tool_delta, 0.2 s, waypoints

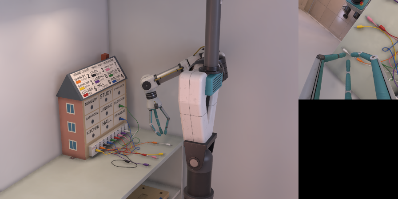R 65 939 2143, 26 96 -13, -90 29 32, 20, tips 0 -16 200, 14 8 200, -14 8 199. Base. Camera 1011, 0 33 94, 100 1 0

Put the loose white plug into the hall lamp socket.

R497495521506501515499t500499499i500500500m500500500 B500500500
